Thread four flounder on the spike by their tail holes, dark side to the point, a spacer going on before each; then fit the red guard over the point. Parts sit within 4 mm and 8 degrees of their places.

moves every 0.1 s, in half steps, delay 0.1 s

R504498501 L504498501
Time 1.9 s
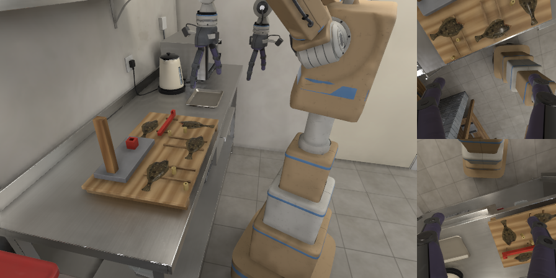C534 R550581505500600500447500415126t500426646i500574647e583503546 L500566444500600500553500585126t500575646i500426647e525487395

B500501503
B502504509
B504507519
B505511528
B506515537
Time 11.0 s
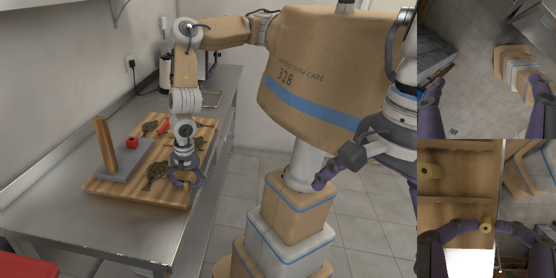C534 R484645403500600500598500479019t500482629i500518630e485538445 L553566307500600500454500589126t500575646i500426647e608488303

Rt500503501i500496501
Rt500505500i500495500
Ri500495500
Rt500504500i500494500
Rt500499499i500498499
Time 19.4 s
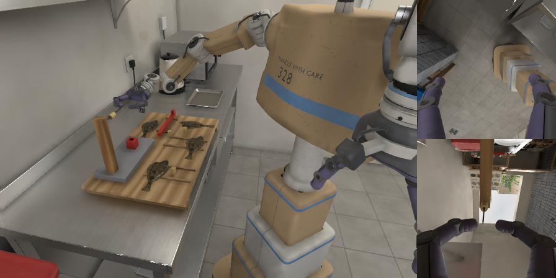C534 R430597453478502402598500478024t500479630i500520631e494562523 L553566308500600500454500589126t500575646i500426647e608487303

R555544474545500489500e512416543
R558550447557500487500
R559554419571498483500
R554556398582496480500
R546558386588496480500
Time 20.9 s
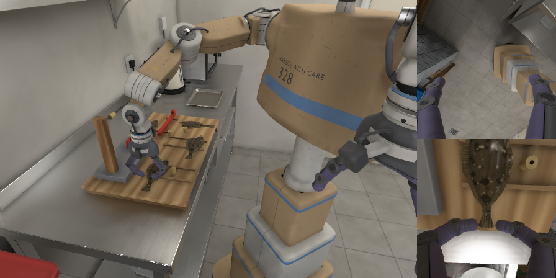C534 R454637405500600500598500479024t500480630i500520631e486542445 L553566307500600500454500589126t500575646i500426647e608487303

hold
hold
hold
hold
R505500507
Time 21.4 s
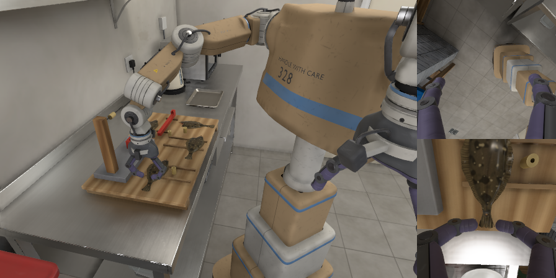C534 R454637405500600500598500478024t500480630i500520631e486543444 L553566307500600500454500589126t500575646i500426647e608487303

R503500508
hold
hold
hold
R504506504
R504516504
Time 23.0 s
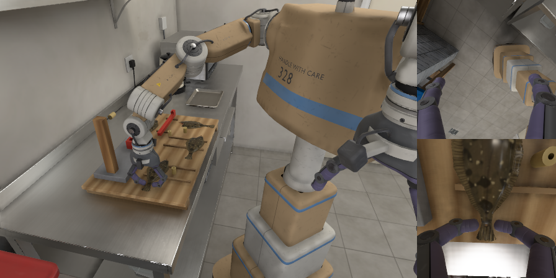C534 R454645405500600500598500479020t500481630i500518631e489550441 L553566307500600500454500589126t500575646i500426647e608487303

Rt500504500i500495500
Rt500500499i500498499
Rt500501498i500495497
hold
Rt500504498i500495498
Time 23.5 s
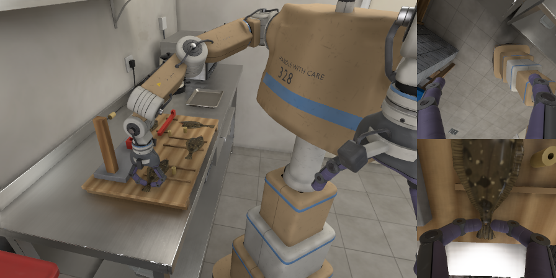C534 R454645405500600500598500479011t500485630i500513631e489550441 L553566307500600500454500589126t500575646i500426647e608487303

Rt500503499i500496499
Ri500497499
hold
R504496504
R504490504
R503482505499500499500
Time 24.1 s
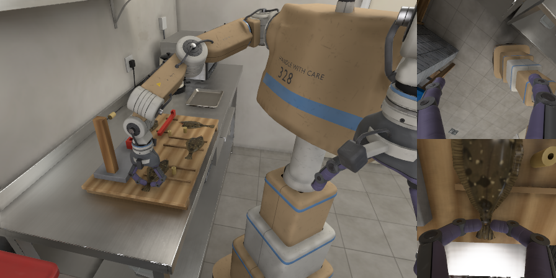C534 R454645405500600500598500479011t500485630i500513630e489550441 L553566307500600500454500589126t500575646i500426647e608487303

R503466505
R505446507499502499500
R506426511494502500500
R509410516487500502500
R514400529475500504500i500496498
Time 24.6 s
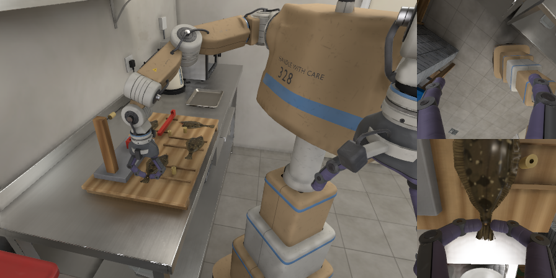C534 R454635406500600498598500478011t500486630i500513631e484541447 L553566307500600500454500589126t500575646i500426647e608487303

R516398542461500508500t500503498i500495497e459458668
R513398560448500510500
R511404577438500512500
R501412592431500514500i500495498
R487424607428500514500
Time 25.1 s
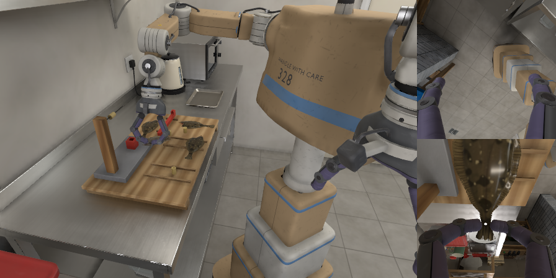C534 R456609417491592461598500478011t500486630i500513630e477531496 L553566308500600500454500589126t500575646i500426647e608488303

R469444612430500512500
R448460612430500512500
R432476603430502515500
R423492592434502516500
R425506578440502516500
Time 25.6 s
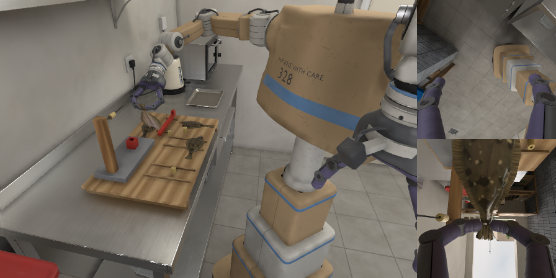C534 R446593443482548414598498478011t500486630i500513631e502541538 L553566308500600500454500589126t500575646i500426647e608488303

R432512557446500516500
R450514538454500512500
R471516520467500510500
R491516510481500507500e490578448
R500510503490502502500e495544466
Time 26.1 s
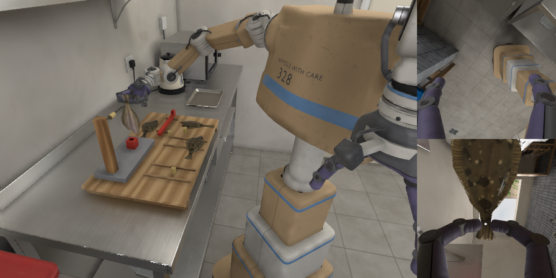C534 R429594457479504402598499479011t500486630i500513631e496559528 L553566308500600500454500589126t500575646i500426647e608488303

Rt500503499
R504498498t500502499i500497498
hold
hold
hold
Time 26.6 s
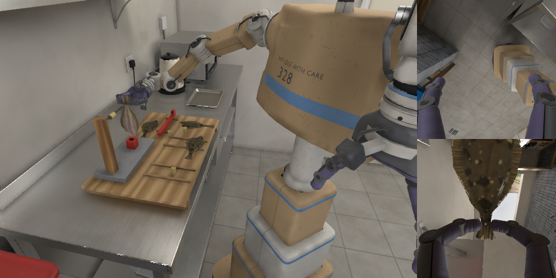C534 R428596457478500402598499478011t500486630i500513631e496564524 L553566308500600500454500589126t500575646i500426647e608487303

R503496497
R503496494
hold
hold
hold
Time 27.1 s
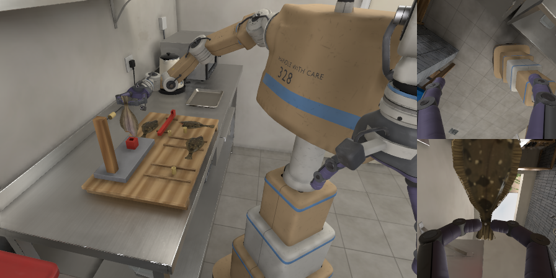C534 R428596456478500402598499478011t500486630i500513630e496564524 L553566308500600500454500589126t500575646i500426647e608487303

R503496497
R503496494
R502498489
R501498487
R501496487
R502496489
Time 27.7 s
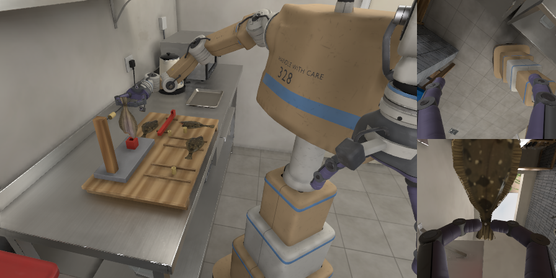C534 R428596454478500402598499478011t500486630i500513630e495565523 L553566308500600500454500589126t500575646i500426647e608487303

R502496489
R502496489
R501496487
R501496487
R502496489
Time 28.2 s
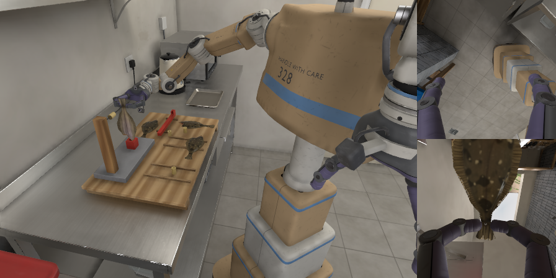C534 R427596451478500402598499478011t500486630i500513630e494564522 L553566308500600500454500589126t500575646i500426647e608487303

R502496489
R501496490
hold
hold
hold
R501496490
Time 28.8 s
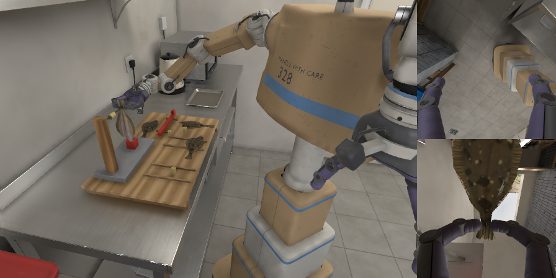C534 R427596449478500402598499478011t500486630i500513630e494564521 L553566308500600500454500589126t500575646i500426647e608487303

R497496476
R493496456
R491496444
R491498444
R492496452
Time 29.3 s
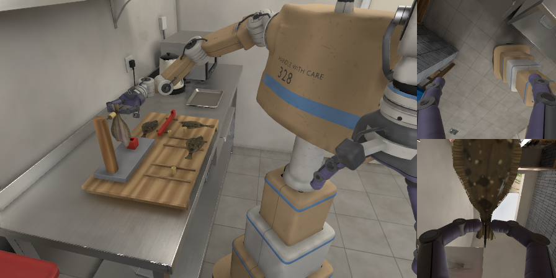C534 R425596439478500402598499478011t500486630i500513630e491564517 L553566308500600500454500589126t500575646i500426647e608487303

R497496468
R500496482t500501499
R503498494t500501500i500499500
R503498500t500499500i500501500
Rt500497500i500504500
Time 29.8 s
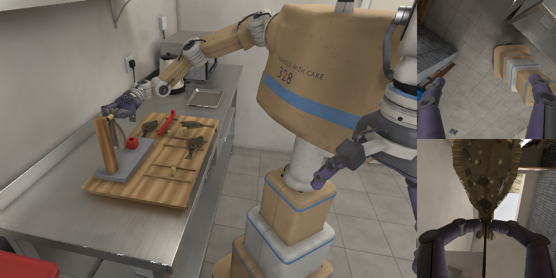C534 R423596433478500402598499478011t500485630i500513630e489565513 L553566308500600500454500589126t500575646i500426647e608487303

Rt500494500i500506500
Rt500494500i500507500
Rt500497500
Rt500499500i500502500
hold
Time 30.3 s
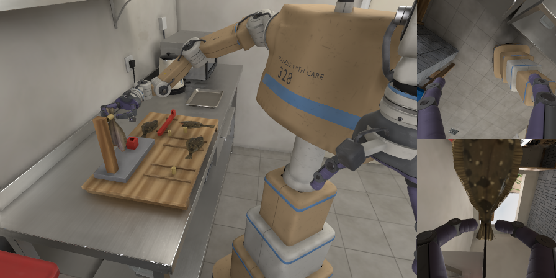C534 R423596433478500402598499478023t500479630i500519631e489565513 L553566308500600500454500589126t500575646i500426647e608487303

hold
R504496501
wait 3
R505496510
R508496521
R512496540
R517496556
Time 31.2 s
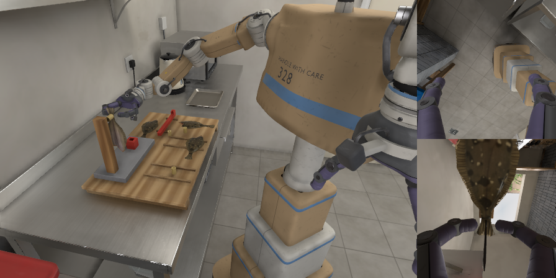C534 R424596436478500402598499478024t500479630i500520631e490565515 L553566308500600500454500589126t500575646i500426647e608487303

R524496572506500500500
R531498571515498498500
R539504549532498494500
R551514527548500489500
R565530497559500486500
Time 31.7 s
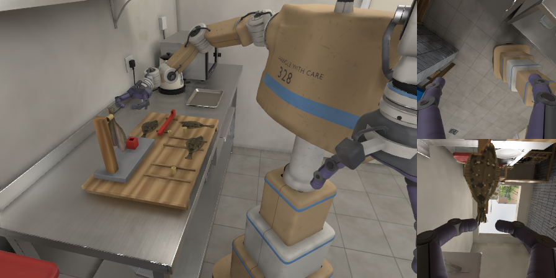C534 R431598452478517404597499478024t500479630i500520631e495554528 L553566308500600500454500589126t500575646i500426647e608487303

R576538469567498485500
R585546447571496483500
R590554433576496482500
R588560426576498482500e423462412 Le496500502
R581560425573498485500
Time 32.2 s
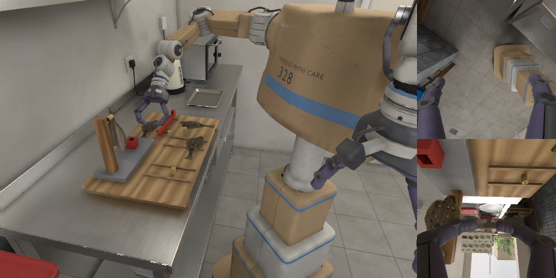C534 R450611443484567428598499478024t500479630i500520631e496538532 L553566308500600500454500589126t500575646i500426647e608487303

R573564428572498486500
R566568433569500486500
R555566445563500487500
R543558458552500490500
R530544473536500492500
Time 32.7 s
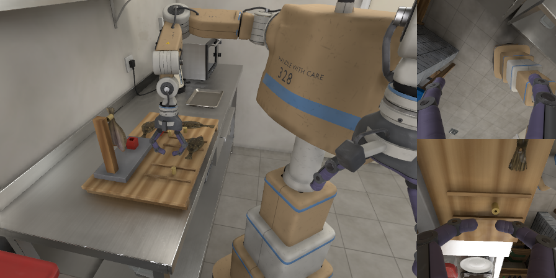C534 R469631426497599486598500479024t500479630i500520631e476532486 L553566307500600500454500589126t500575646i500426647e608487303

R518528486521500495500
R508512497508500497500
hold
hold
hold
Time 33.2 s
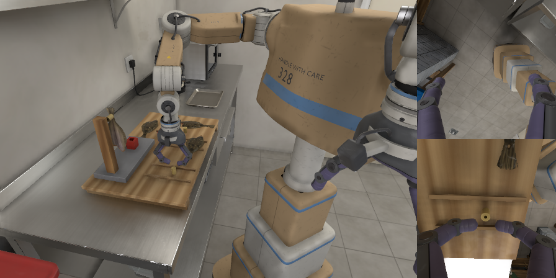C534 R472637423500600500598500479024t500479630i500520631e477536467 L553566308500600500454500589126t500575646i500426647e608487303

hold
hold
R500498503
R499500504
hold
hold
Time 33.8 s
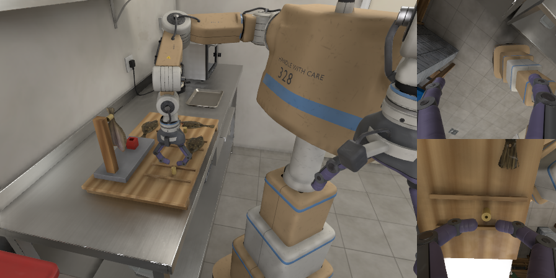C534 R472637423500600500598500479024t500479630i500520631e477536468 L553566308500600500454500589126t500575646i500426647e608487303

R502506504
R502516504
R501524501
R501530501t500501500e504518487
R501524501t500503499i500496499e504514490
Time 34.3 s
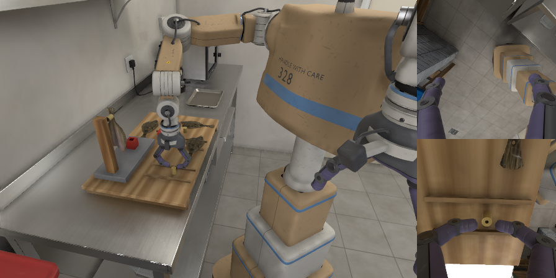C534 R472642423500600500598500479024t500479630i500520631e477539467 L553566308500600500454500589126t500575646i500426647e608487303

R501514501t500501500i500499500e502510491
R503506503t500502499i500497499
Rt500500501i500500501
hold
Rt500504501i500496501
Ri500495500
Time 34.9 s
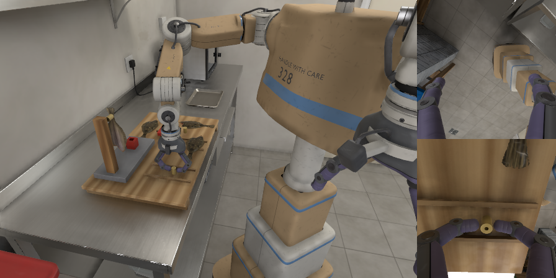C534 R472645423500600500598500479020t500481630i500518631e477541466 L553566308500600500454500589126t500575646i500426647e608487303

Rt500505500i500494500
Rt500504500i500494500
Rt500500499i500498499
Rt500501497i500495496
Rt500502497i500494495
